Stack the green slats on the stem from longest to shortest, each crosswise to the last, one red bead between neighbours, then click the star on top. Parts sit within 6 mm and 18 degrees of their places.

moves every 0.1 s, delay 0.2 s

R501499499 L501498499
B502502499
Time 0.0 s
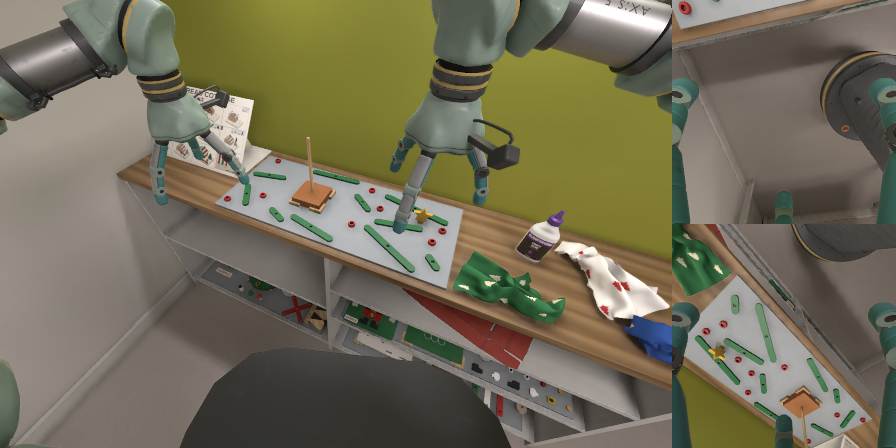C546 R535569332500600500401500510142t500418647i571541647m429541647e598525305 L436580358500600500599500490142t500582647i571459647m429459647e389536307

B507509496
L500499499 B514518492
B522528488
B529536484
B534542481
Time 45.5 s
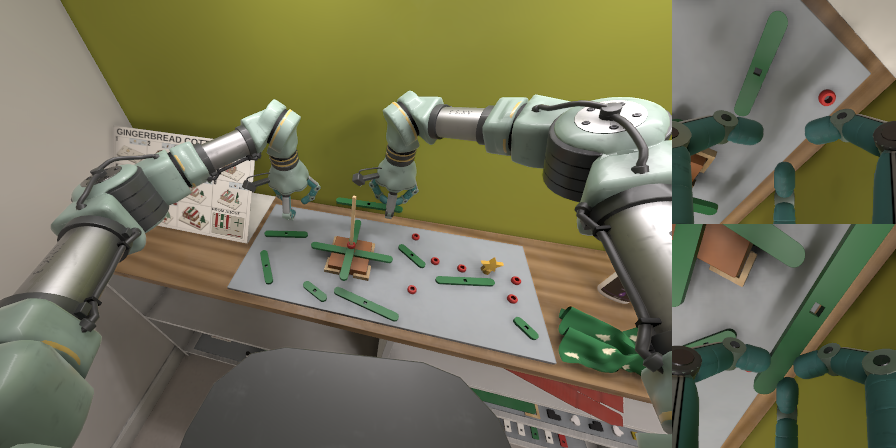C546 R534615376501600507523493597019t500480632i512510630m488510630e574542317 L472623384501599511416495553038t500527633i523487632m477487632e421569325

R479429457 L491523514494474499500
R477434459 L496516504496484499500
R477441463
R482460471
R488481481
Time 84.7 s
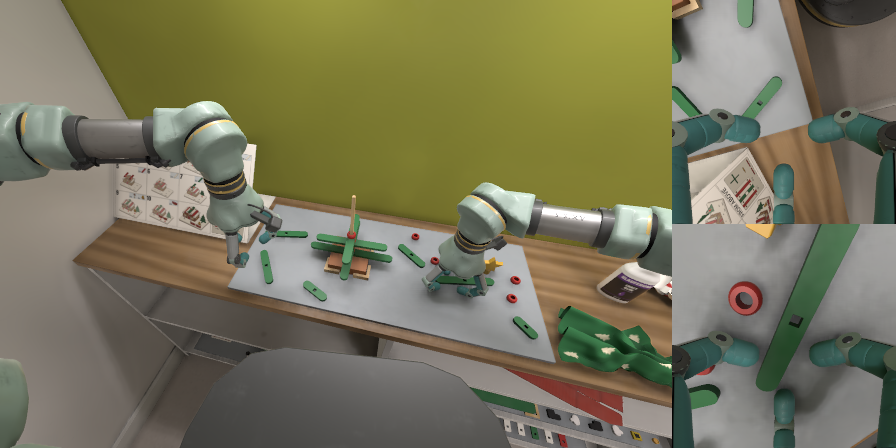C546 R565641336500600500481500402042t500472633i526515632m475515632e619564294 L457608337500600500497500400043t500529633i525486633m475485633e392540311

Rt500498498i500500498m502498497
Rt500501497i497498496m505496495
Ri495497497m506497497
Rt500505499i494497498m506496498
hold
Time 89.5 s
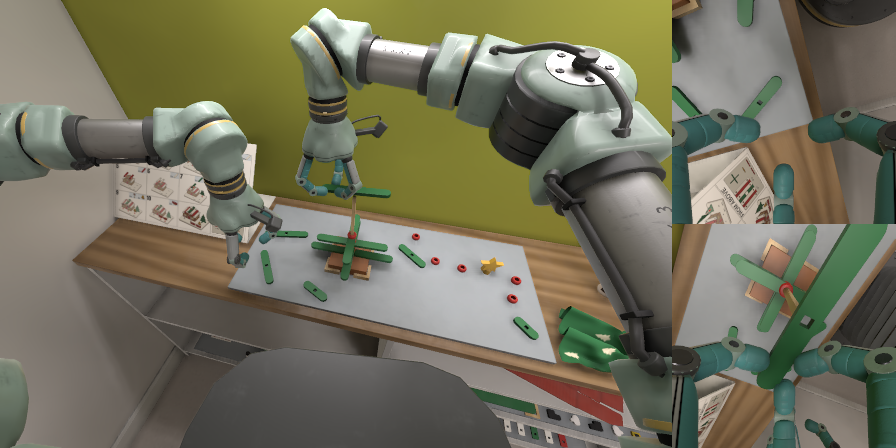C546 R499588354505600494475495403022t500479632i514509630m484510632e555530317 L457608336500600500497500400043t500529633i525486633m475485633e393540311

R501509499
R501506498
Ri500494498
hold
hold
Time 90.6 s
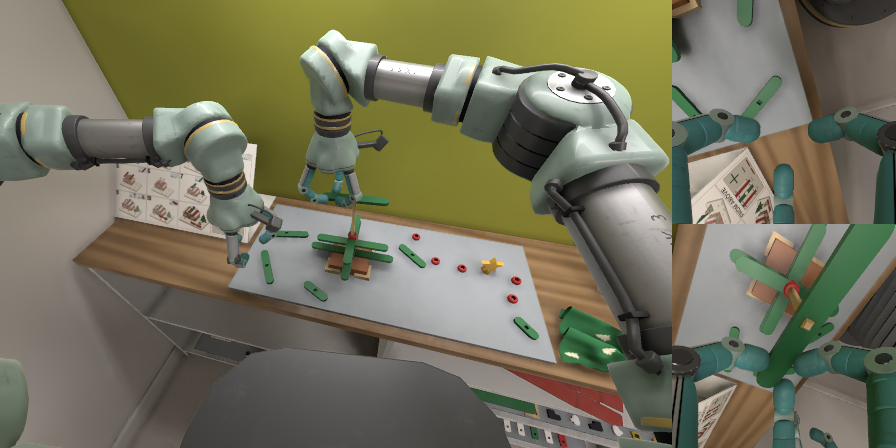C546 R499593354497600496475495403022t500479632i514509630m484509632e558535318 L458608336500600500497500400043t500529633i525486633m475485633e393540311

R500538498
R501533498
R501524498
R502513499
hold
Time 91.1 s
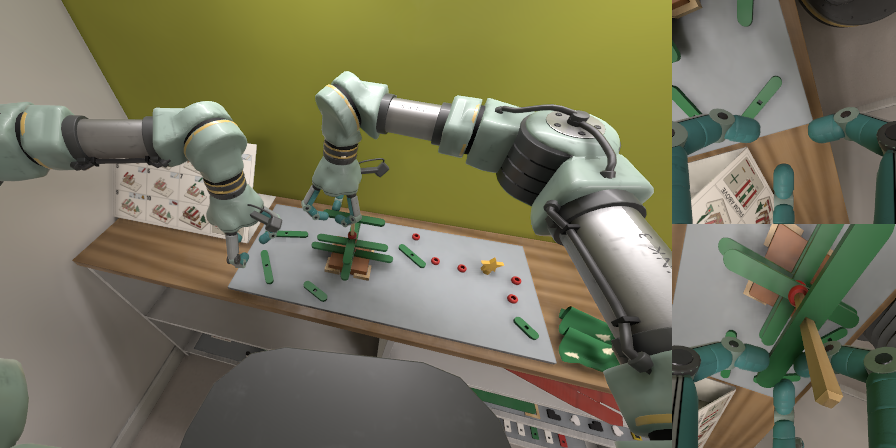C546 R499606354491600497475495403022t500479632i514509630m484509632e564546319 L457608336500600500497500400043t500529633i525486633m475485633e393540311

R501501499
hold
hold
hold
R501500498t500503499i500497499m501497499
Rt500499500i500499500m501500500
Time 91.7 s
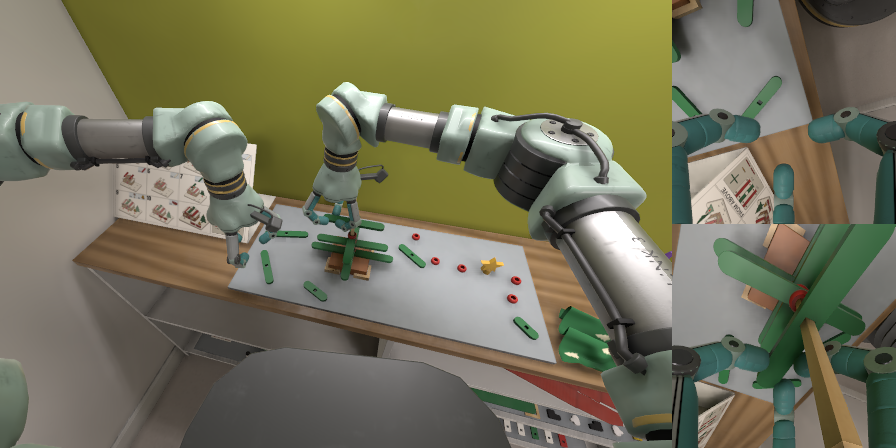C546 R499609355491600497475495403022t500479632i514509630m484509632e564548319 L457608336500600500497500400043t500529633i525486633m475485633e393540311

Rt500498500i501501500m499501500
R500499499t500497500i503502500m497501500
R496494500t500497500i504502500m496502500
R493488501t500497500i506503501m494503500
R494482500i505502502
R503480497i505502502
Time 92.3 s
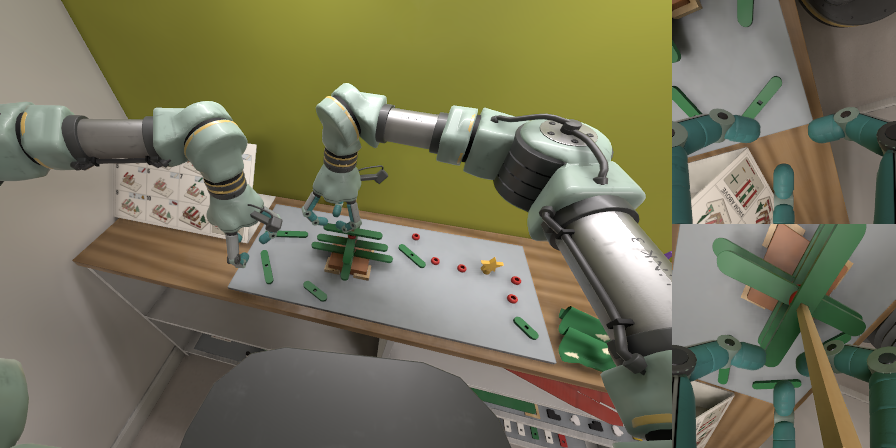C546 R499609355491600497475495403027t500475633i516510630m482510632e564548319 L457608336500600500497500400043t500529633i525486633m475485633e393540311

R526487490m498501501
R552496482i502501501e554504492
R571505477e572508486
R580510476e578512480
R582514480500503500500
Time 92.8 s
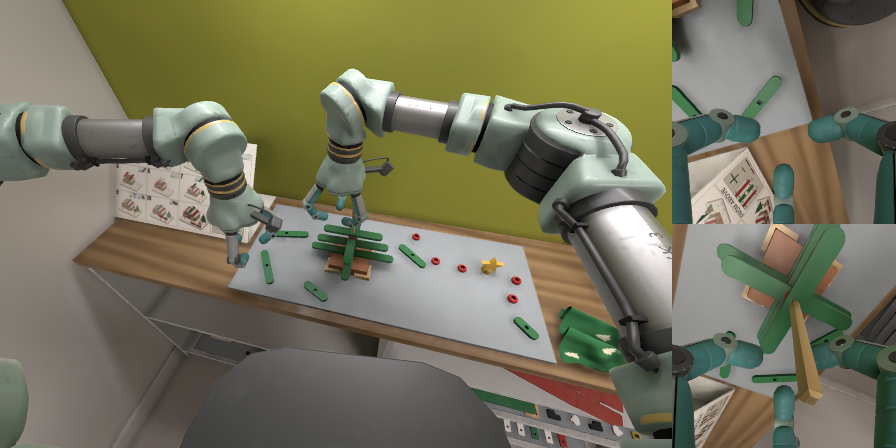C546 R503604353491600497475495403037t500473632i522513632m477513633e569545319 L458608336500600500497500400043t500529633i525486633m475485633e393540311

R582518488500506499500
R578524503500512497500
R572529519500518496500
R560534537500522495500
R549537550501525494500
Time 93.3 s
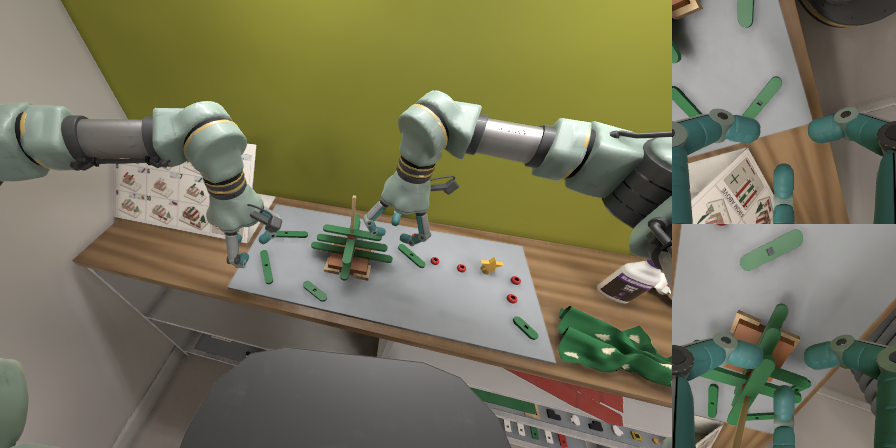C546 R533610348491600498470495405037t500473632i523513632m477513633e597549310 L457608336500600500497500400043t500529633i525486633m475485633e392540311

R537540551501523494500
R527541545501521494500
R517536529501515496500
R509528515
R504517505501504499500
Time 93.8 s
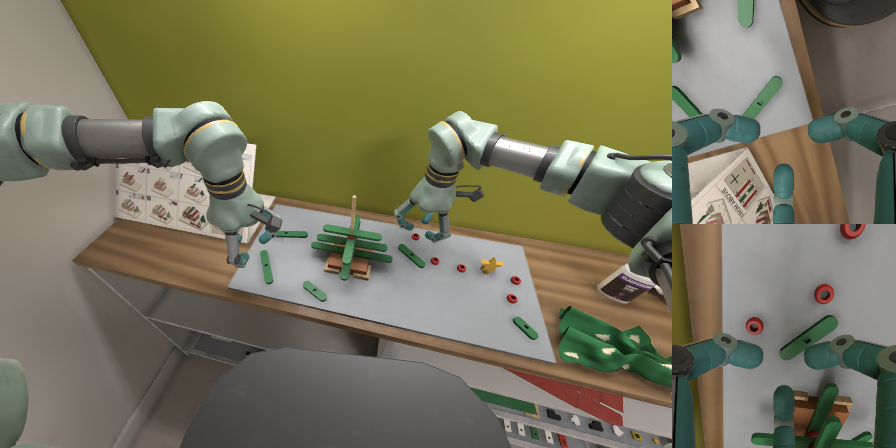C546 R553624364498600499443498418037t500473632i523513632m477513633e598557310 L457608336500600500497500400043t500529633i525486633m475485633e392540311

hold
hold
R500500499
hold
hold
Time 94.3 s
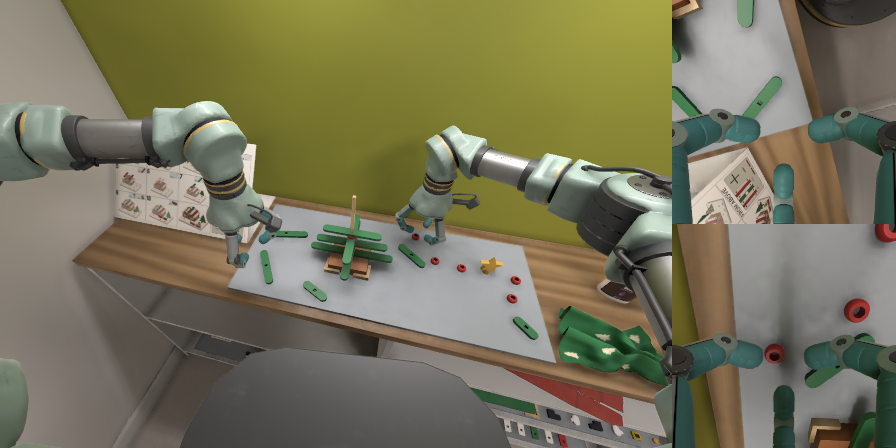C546 R555632368500600500437500423037t500473632i523513632m477513633e595561311 L457608336500600500497500400043t500529633i525486633m475485633e392540311

hold
hold
R500498499
R499498499
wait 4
R500506498
R500513498
R501518498
